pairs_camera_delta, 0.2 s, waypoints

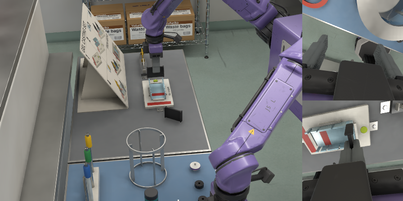R 19 -125 1877, 4 82 57, -8 -56 82, 5. L 163 287 1024, 4 82 56, -30 -53 79, 94. Base. Camera 1046, -4 -83 -56

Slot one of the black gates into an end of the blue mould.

R: position x=+1 y=+3 z=-2 rotation rx=+0.0 ry=-0.1 rz=+0.0 grip=-5 | L: position x=+0 y=+0 z=+0 | base forward=+0 left=+0 turn_left=+0.0
